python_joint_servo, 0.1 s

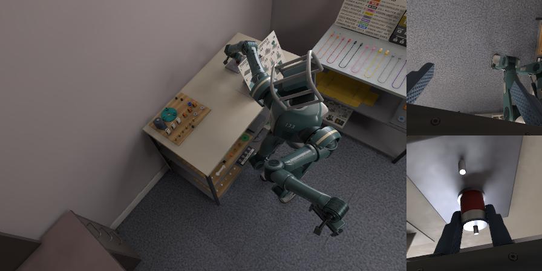R joints 65 117 -133 56 -71 47 -82, -171 -793 55, -46 -18 -87, 35 -94 1, 33. L joints 104 -7 62 101 69 115 78, 314 475 379, 0 0 -100, 0 -100 0, 110. Torso joints 376. Base. Camera 710 499 1548, -16 -50 -85, -83 53 -15
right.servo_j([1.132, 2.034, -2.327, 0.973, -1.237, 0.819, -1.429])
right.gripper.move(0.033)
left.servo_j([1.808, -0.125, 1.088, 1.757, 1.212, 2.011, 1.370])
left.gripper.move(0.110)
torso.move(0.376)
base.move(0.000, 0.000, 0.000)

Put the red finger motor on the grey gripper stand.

right.servo_j([1.130, 2.035, -2.326, 0.974, -1.236, 0.819, -1.430])
right.gripper.move(0.023)
